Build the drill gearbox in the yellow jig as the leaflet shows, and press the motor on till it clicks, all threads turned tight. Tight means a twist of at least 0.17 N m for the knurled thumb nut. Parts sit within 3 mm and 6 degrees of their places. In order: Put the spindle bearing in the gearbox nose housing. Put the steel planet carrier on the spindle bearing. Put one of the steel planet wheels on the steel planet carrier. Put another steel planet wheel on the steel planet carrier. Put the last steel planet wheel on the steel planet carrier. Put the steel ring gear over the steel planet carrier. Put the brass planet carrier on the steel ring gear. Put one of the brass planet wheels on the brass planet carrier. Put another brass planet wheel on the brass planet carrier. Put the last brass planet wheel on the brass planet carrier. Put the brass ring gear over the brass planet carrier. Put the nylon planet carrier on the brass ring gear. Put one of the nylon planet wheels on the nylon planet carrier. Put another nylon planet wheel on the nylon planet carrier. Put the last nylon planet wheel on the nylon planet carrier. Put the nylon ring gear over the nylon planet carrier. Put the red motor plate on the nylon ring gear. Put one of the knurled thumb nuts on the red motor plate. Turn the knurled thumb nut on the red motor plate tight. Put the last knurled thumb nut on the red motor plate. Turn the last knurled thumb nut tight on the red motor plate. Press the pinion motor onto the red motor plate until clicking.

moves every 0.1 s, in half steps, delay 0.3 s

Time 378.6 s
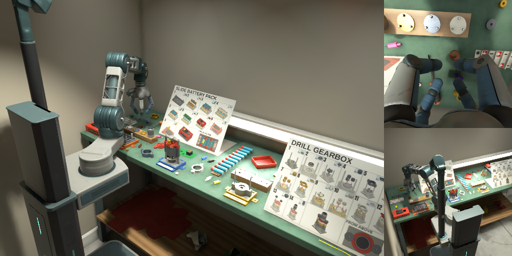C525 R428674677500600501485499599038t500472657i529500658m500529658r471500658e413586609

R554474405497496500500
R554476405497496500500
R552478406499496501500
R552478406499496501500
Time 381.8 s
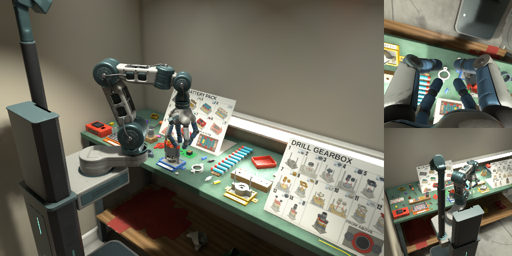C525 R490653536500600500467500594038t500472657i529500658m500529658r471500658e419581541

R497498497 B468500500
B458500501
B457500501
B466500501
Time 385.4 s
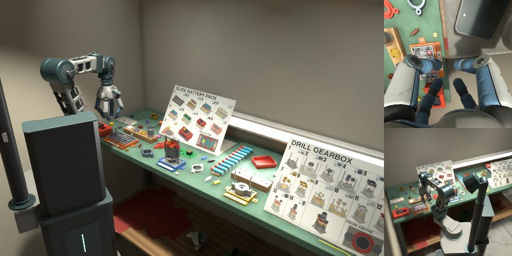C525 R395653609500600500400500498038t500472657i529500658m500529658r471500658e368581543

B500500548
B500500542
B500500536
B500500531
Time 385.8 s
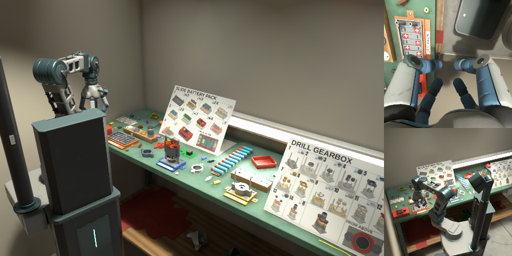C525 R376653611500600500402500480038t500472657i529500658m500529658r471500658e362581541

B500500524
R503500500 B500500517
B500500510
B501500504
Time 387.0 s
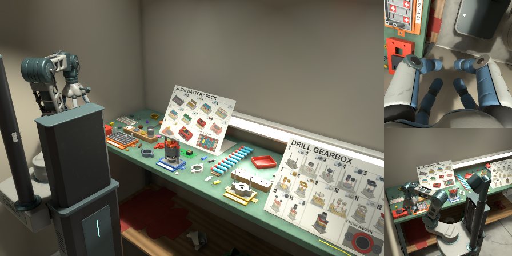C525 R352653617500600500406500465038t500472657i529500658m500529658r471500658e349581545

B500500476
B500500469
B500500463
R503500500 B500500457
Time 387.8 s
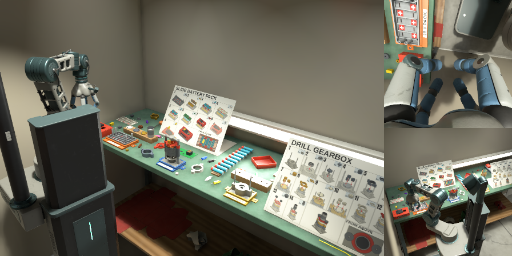C525 R366653618500600500402500478038t500472657i529500658m500529658r471500658e353581548

B500500432
B500500428
B500500424
B500500422
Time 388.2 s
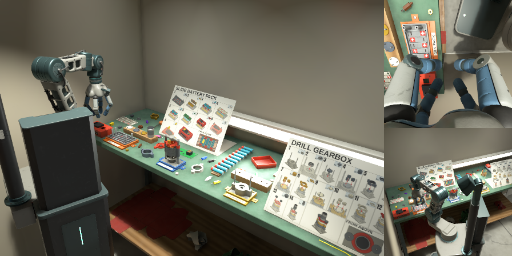C525 R384653616500600500400500496038t500472657i529500658m500529658r471500658e359581550

B500500420
B500500418
B500500416
B500500416
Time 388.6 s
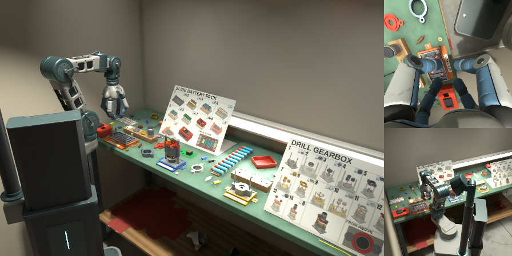C525 R407653610500600500402500518038t500472657i529500658m500529658r471500658e367581550

B500500416
B500500417
B500500418
B500500420
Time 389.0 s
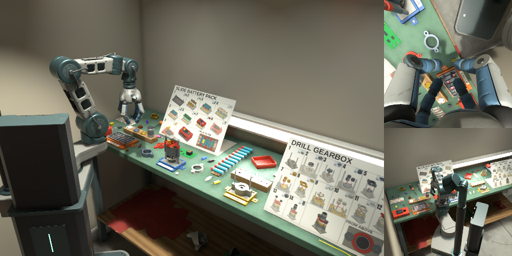C525 R429653596500600500409500543038t500472657i529500658m500529658r471500658e376581549

B500500422
B500500425
B500500428
B500500432
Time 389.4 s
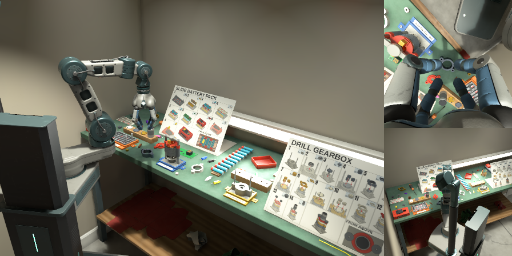C525 R447653578500600500423500564038t500472657i529500658m500529658r471500658e383581545

B500500437
B500500442
B500500447
B500500453
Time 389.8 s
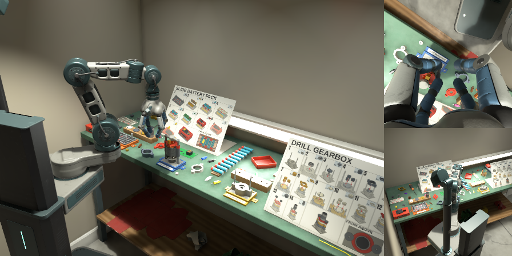C525 R459653558500600500439500579038t500472657i529500658m500529658r471500658e389581540

B500500459
B500500465
B500500471
B500500477
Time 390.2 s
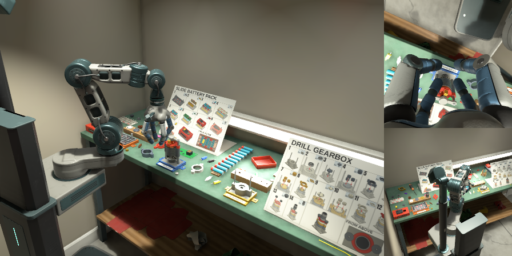C525 R465653542500600500453500588038t500472657i529500658m500529658r471500658e393581536

B500500484
R500500503 B500500491
B503500498
B514500500
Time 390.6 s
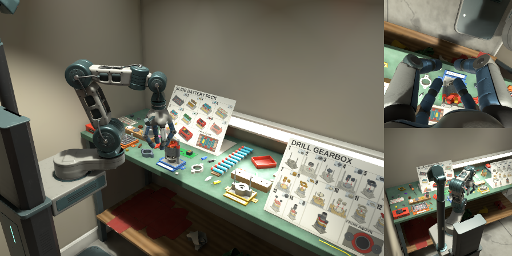C525 R467653533500600500461500592038t500472657i529500658m500529658r471500658e395581533

B529500500
B541500500
B544500500
B539500500
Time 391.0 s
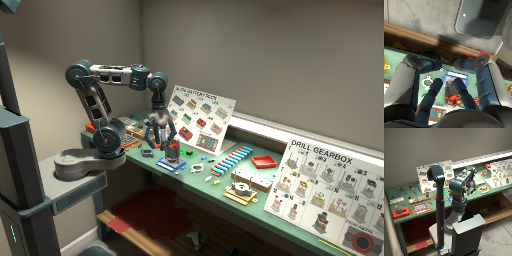C525 R468653533500600501463499593038t500472657i529500658m500529658r471500658e397581535

B527500500
B512500500
hold
hold
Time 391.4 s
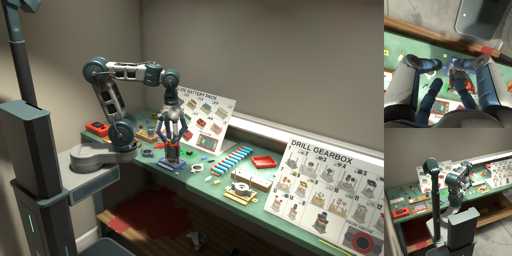C525 R479653547500600500463500593038t500472657i529500658m500529658r471500658e408581549

hold
R501500502
hold
hold
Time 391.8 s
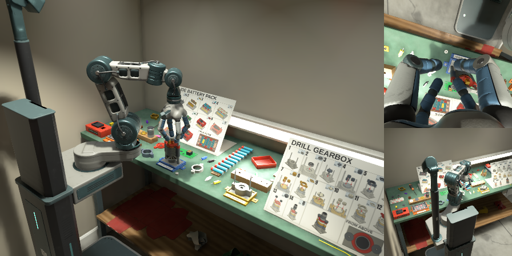C525 R481653549500600500463500593038t500472657i529500658m500529658r471500658e409581551

hold
R497500518
R492500540
R487502563500502500500
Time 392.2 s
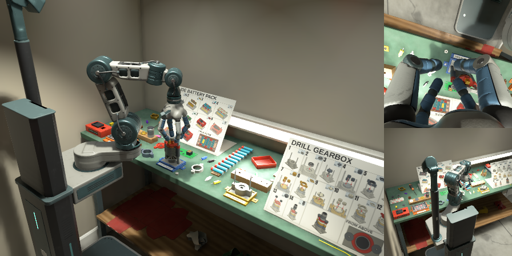C525 R481653549500600500463500593038t500472657i529500658m500529658r471500658e409581551

R485504578500504500500
R480506595500504500500
R475506607500504500500
R469508612
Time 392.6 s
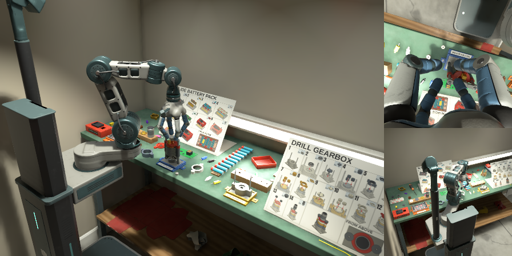C525 R480653555500600500463500593038t500472657i529500658m500529658r471500658e408581553

R468508611501504502500
R466510609503504500500
R465512608502504499500
R461514609500504500500
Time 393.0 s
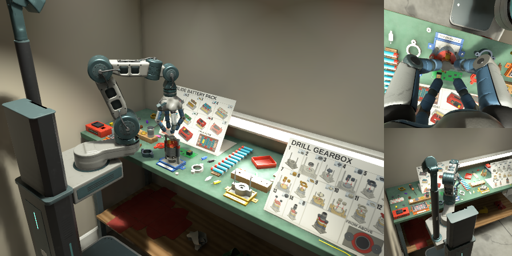C525 R475654578500600499466501594038t500472657i529500658m500529658r471500658e406581557

R461514609501506502500
R459516607503506500500
R457518604503504500500
R455518603503504500500
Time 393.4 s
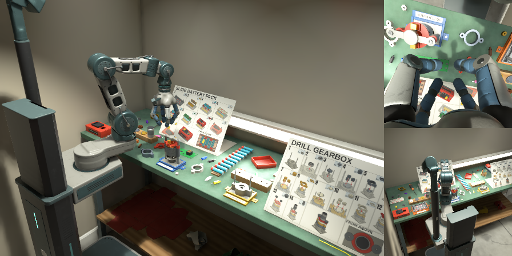C525 R467657601500600499469501595038t500472657i529500658m500529658r471500658e407580563

R457520604502506499500
R455522603502506499500
R453522602501506502500
R453522602501506502500
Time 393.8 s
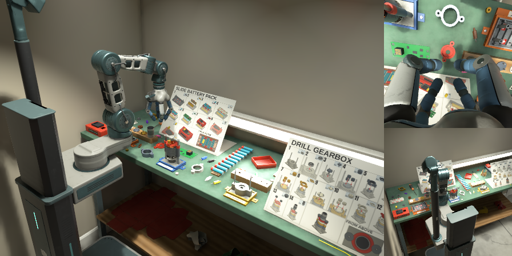C525 R458660623500600500473500596038t500472657i529500658m500529658r471500658e410578573

R453524602
R453524602502506499500
R451524601502506499500
R453526599503506500500
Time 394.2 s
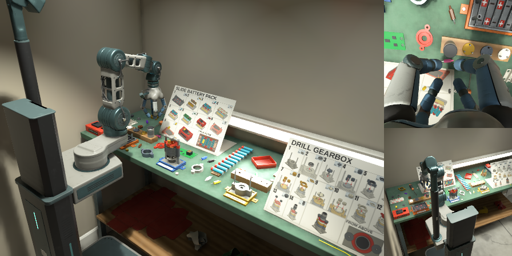C525 R448665645499600499477501597038t500472657i529500658m500529658r471500658e412578587

R453526602503506500500
R454526601503506500500
R453526602
R454526601502504499500
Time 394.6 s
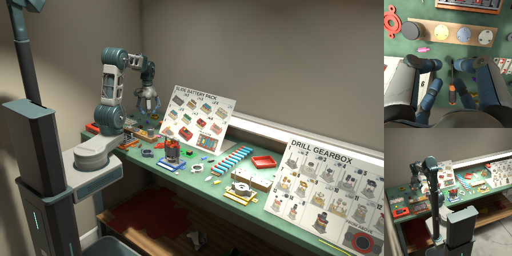C525 R437670666500600499481501598038t500472657i529500658m500529658r471500658e412581604

R454524601502506499500
R456524597503506500500
R459522592503504500500
R467518579503504500500
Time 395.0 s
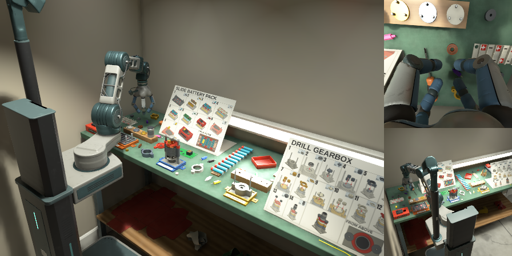C525 R427676687500600499485501599038t500472657i529500658m500529658r471500658e410589621

R473514567
R481510549500502500500
R485508536500502500500
R493506519
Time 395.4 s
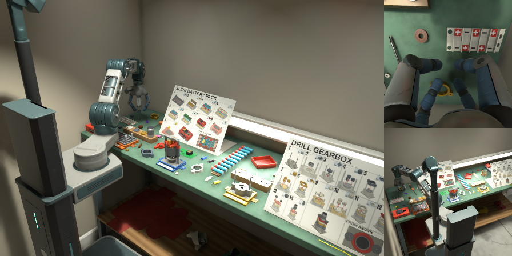C525 R418681707500600500489500599038t500472657i529500658m500529658r471500658e406602637

hold
hold
hold
hold
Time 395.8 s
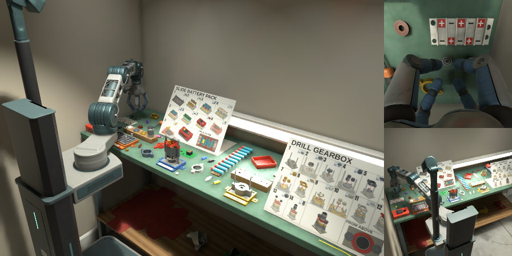C525 R415683715500600499490501600038t500472657i529500658m500529658r471500658e404611644

R500522500
R503546500
R503560500
R504556499
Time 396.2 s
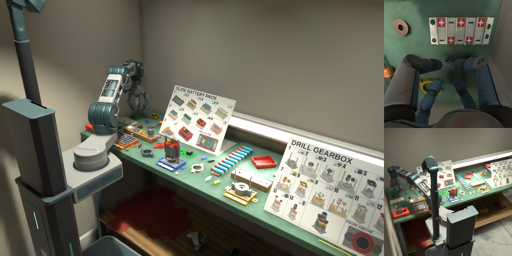C525 R415683715500600500490500600038t500472657i529500658m500529658r471500658e405611644

R500540497
R500524500
R500516500
R500514500
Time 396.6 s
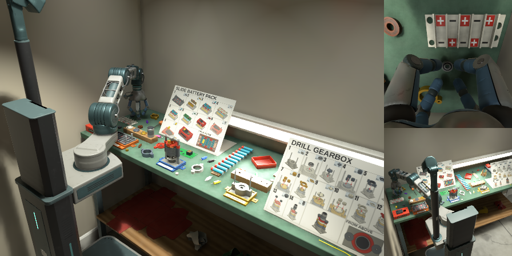C525 R416693715500600500490500600038t500472657i529500658m500529658r471500658e405613645

R500512500
R500510500
R500506500
hold
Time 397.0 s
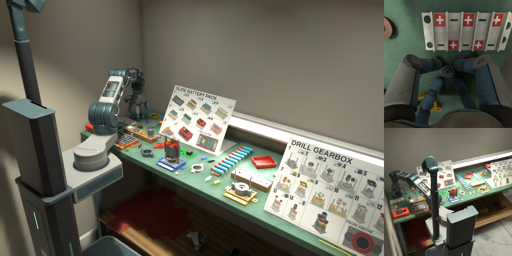C525 R416698715500600500490500600038t500472657i529500658m500529658r471500658e405615645

R500506500
hold
hold
R500502500
R500500500
R500498500
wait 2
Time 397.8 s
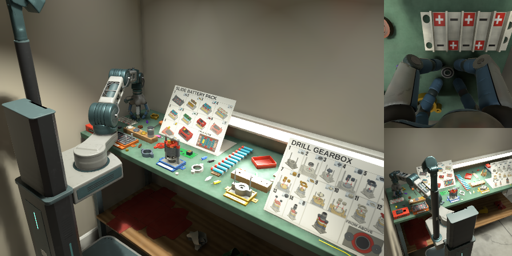C525 R416698715500600500490500600038t500472657i529500658m500528658r471500658e405615646

hold
Rt500505500i495500500m500495500r505500500
hold
Rt500505500i495500500m500495500r505500500
Rt500505500i495500500m500495500r505500500
Rt500505500i495500500m500495500r505500500
Rt500505500i495500500m500495500r505500500
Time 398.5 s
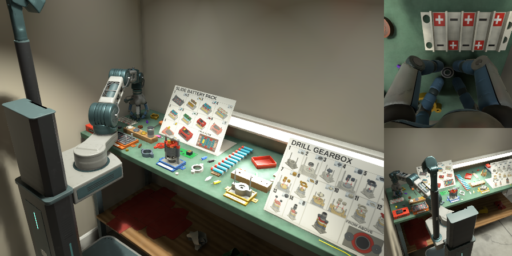C525 R416698715500600500490500600030t500476657i525500658m500525658r475500658e405615646

Rt500505500i495500500m500495500r505500500
Rt500501499i499500499m500499499r501500499
Rt500505497i492500496m500492496r508500496
Ri491500495m500491495
hold
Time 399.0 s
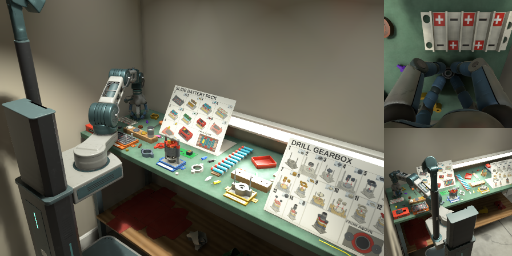C525 R416698715500600500490500600020t500481658i520500658m500520658r480500658e405615646

Ri494500498
Rt500502499i497500499r504500498
Rt500502499i496500498m500496498r504500498
Rt500503499i495500498m500495498r505500498
Rt500503499i494500497m500494497r506500497
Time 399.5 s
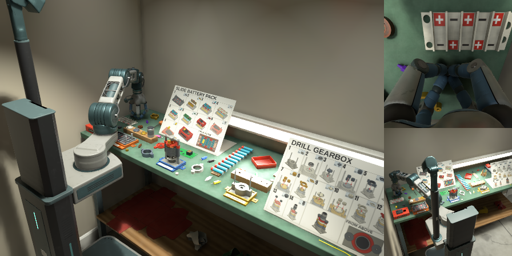C525 R415698715500600500490500600009t500486655i513500655m500514655r487500655e405615645

Rt500503499i493500497m500493497r507500497
Rt500504498i492500496m500491496r508500496
R500502500i491500495m500490495r509500495
R500498500t500505497i489500494m500489494r510500494
R502490499t500506497i488500494m500488494r512500494
R502482499i488500493m500488493r512500493
R500472500
R500460500
R499454498
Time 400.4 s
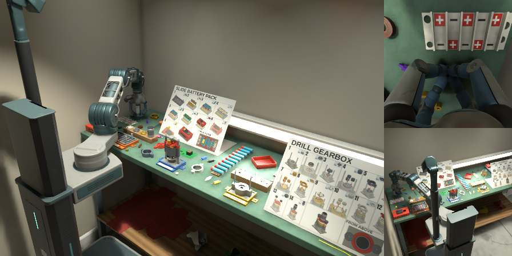C525 R416696715500600500490500600007t500487655i513500655m500513655r487500655e405614645

R499452498
R500462500
R500482500
hold
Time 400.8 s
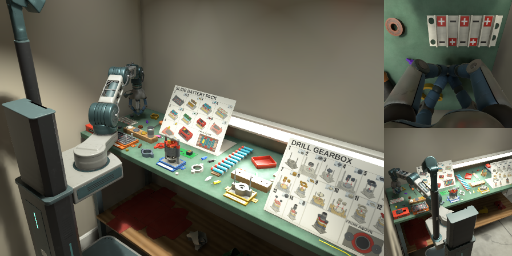C525 R416688714500600500490500600007t500487655i513500655m500513655r487500655e405612644

hold
R507496484
R516490466
R526482444
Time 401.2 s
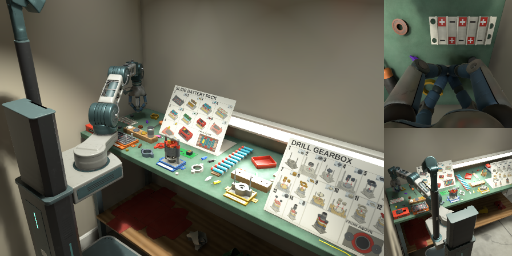C525 R415685714500600500490500600007t500487655i513500655m500513655r487500655e405611644

R530478430
R539474415
R543470404e510434424
R547468401
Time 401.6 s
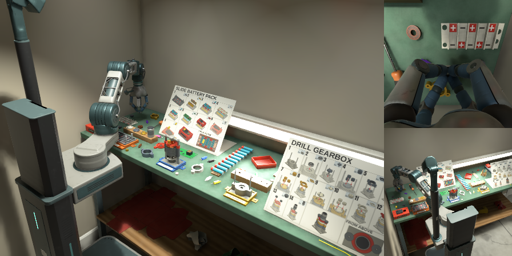C525 R419682706500600500490500600007t500487655i513500655m500513655r487500655e406604638

R543468402
R546468402
R547468401498502501500
R548468402
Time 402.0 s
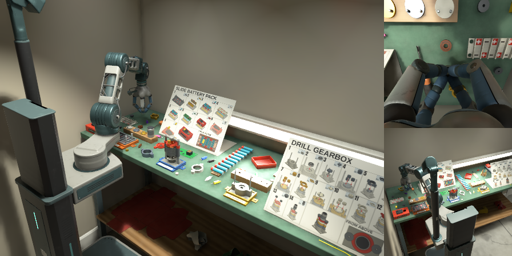C525 R428676687500600501490499600007t500487655i513500655m500513655r487500655e409590623

R548468402
R548468402
R548470402
R550470404
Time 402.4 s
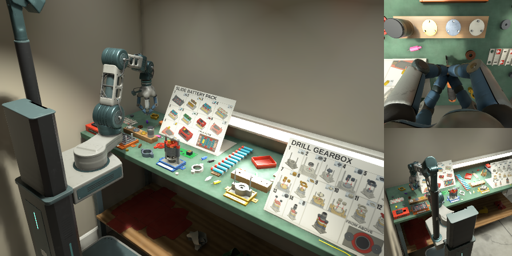C525 R438669667500600501491499600007t500487655i513500655m500513655r487500655e411581605

R551472402
R551472402
R550474401
R548476402
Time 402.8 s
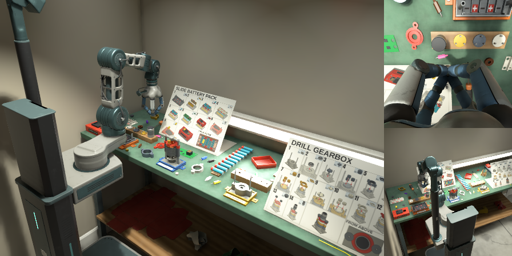C525 R448663646500600501491499600007t500487655i513500655m500513655r487500655e411578589

R548478402
R547482401
R546484399e489504465
R545486397
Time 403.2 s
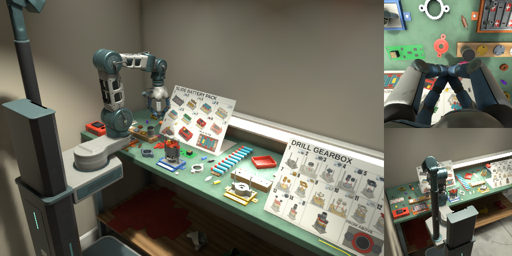C525 R458658626499600501491499600007t500487655i513500655m500513655r487500655e410578576

R542488397
R539490394
R536492394
R532494395
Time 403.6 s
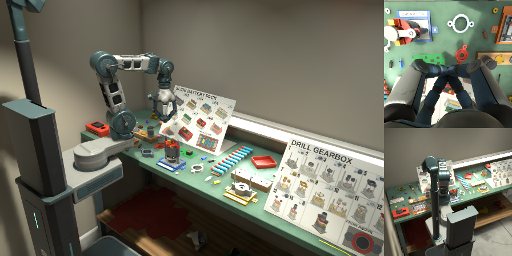C525 R468655604499600501491499600007t500487655i513500655m500513655r487500655e408579567

R531496393
R527498392
R522498390
R518500391
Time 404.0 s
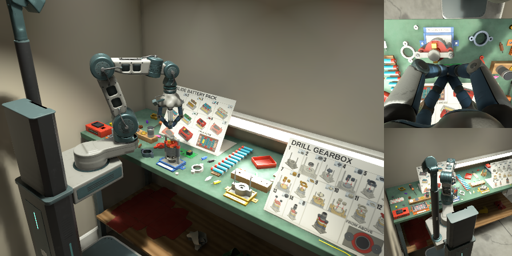C525 R475653585499600501491499600007t500487655i513500655m500513655r487500655e407580561

R515500391
R511500389
R510500387
R507502387
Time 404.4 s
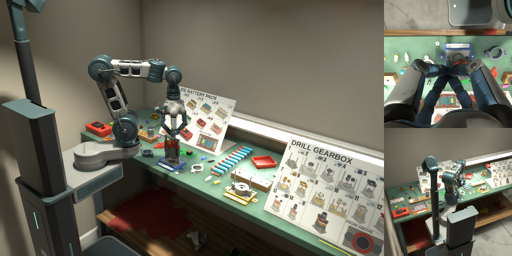C525 R480653559499600501491499600007t500487655i513500655m500513655r487500655e409581556

R506502388
R501500389
R501500389
R499500393
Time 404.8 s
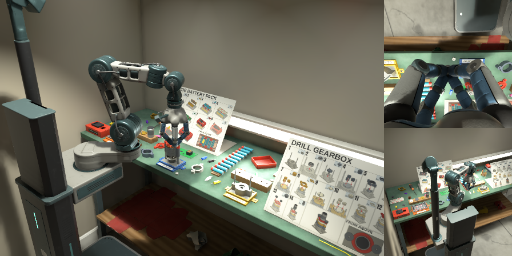C525 R482654535499600501491499600007t500487655i513500655m500513655r487500655e412580551

R497500400
R495500413499498498500
R495498429
R496498446
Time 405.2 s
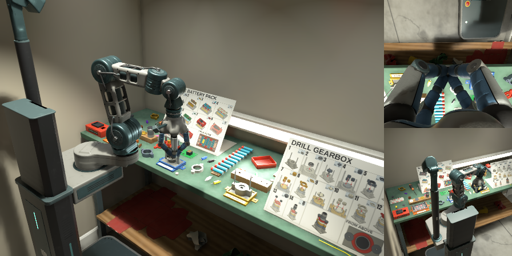C525 R482653512499600501491499600007t500487655i513500655m500513655r487500655e417579544

R498500463
R500500482
hold
hold
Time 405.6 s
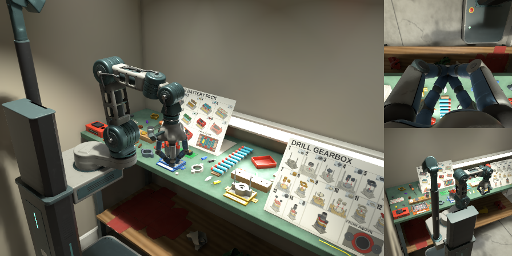C525 R481653498500600501490499599007t500487655i513500655m500513655r487500655e421578537

R498500501
hold
B496500500
B483500500
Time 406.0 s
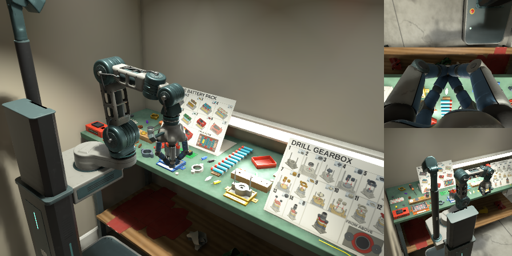C525 R481653497500600500490500599007t500487655i513500655m500513655r487500655e422578536

B468500500
B458500500
B456500501
B462500501
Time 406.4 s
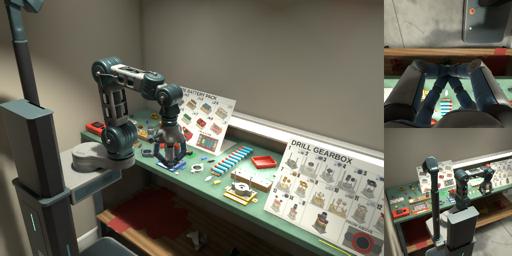C525 R479653494500600500490500599007t500487655i513500655m500513655r487500655e420578534

R501500502 B475500501
hold
B500500505
B502500512
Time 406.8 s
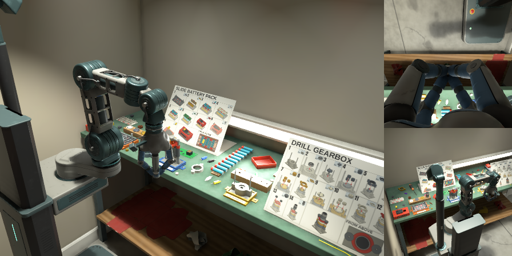C525 R467653479500600501490499599007t500487655i513500655m500513655r487500655e409578520

B501500520
B500500527
R501500502 B500500534
B500500540
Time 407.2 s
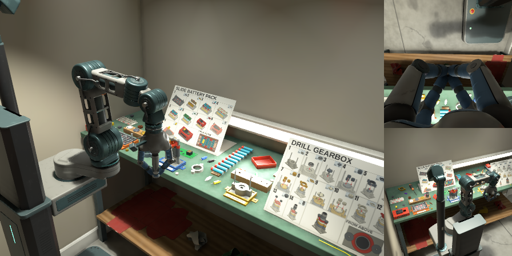C525 R468653481500600500487500599007t500487655i513500655m500513655r487500655e407578518

B500500545
B500500551
B500500557
R499500503 B500500562
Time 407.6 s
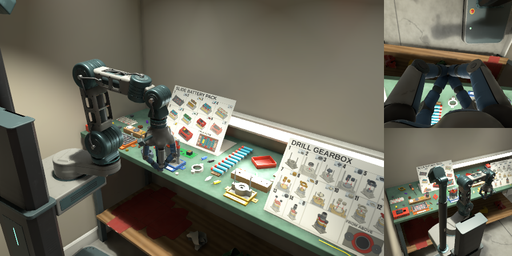C525 R471653492500600500477500597007t500487655i513500655m500513655r487500655e407578523

B500500566
B500500570
B500500574
B500500577
